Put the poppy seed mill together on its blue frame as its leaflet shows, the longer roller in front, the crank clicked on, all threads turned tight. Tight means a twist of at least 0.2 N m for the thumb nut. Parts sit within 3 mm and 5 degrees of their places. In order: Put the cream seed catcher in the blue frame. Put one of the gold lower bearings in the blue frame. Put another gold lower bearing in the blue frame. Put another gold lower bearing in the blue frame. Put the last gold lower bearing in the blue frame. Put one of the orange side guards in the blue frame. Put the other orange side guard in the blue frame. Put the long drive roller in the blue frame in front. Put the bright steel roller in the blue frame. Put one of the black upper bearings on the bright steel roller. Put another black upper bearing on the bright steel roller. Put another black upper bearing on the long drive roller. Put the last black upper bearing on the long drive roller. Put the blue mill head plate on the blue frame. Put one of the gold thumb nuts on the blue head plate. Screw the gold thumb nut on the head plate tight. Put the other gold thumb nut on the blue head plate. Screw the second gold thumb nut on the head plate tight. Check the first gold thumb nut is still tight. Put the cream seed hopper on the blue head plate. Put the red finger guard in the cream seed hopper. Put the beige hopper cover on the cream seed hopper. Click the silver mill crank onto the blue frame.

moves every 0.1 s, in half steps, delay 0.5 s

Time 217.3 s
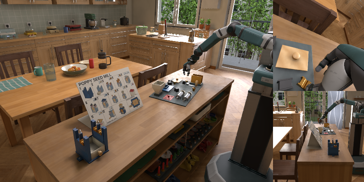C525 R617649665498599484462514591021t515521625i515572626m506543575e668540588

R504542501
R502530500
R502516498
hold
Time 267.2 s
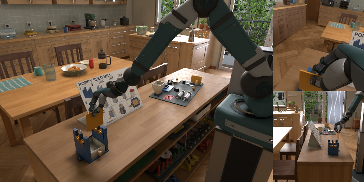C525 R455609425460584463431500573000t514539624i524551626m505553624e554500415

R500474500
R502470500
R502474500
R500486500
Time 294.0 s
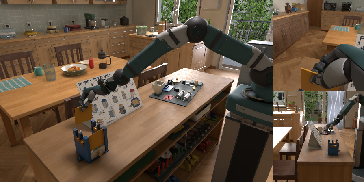C525 R438612442453577456429497571000t515542624i523555625m507555625e557524439

R500510500t502514495m498492496
hold
hold
R502500500500500502500
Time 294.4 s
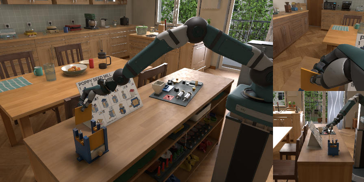C525 R438612441454577456429498571000t515542624i523555625m507555625e557524439

R502500498501500504500
R500500498
R500502500
R500504500
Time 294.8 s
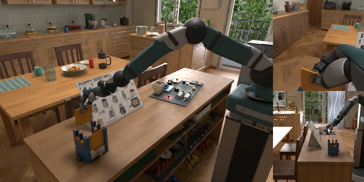C525 R438614441454577456429498571000t515542625i523555625m505555625e557525439

R500504500
hold
R500502500
hold
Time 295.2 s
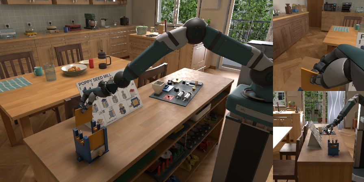C525 R438614441452576456429496570000t515542625i523555625m505555625e557525439

R500502500
hold
Rm500493497
hold
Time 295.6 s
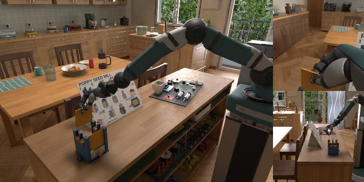C525 R438614441452576456429496570000t515542625i523555625m505555625e557526439

R502496500
R502494500
R500494500500500500500
R498498500
hold
R500502500
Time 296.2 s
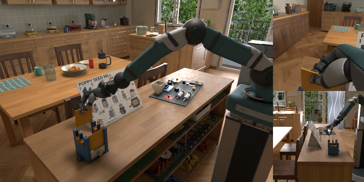C525 R438615441452576456429496570000t515542625i523555625m506555625e556526439

R500502500
R500502500
R500504500
hold
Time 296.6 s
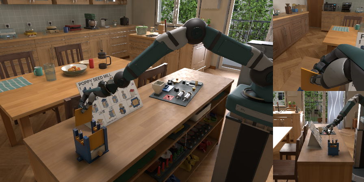C525 R438614441453576456429496570000t515542625i523555625m506555625e557525439

R500502500
hold
hold
R500498500
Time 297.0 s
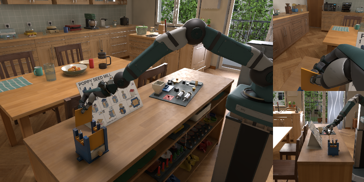C525 R438614441453576456429496570000t515542625i523555625m506555625e557526439

R500494500
R500494500
hold
R500500500
hold
R500502500
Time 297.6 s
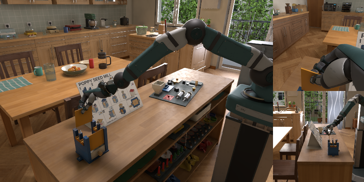C525 R438615441453576456429496570000t515542625i523555625m506555625e556526439

R500504500
R500504500
hold
R500502500
hold
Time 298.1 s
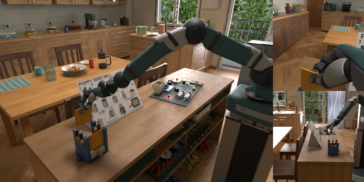C525 R438614441453576456429496570000t515542625i523555625m506555625e557526439

hold
R500498500t501514495i499491497
R502494502
R500494502
hold
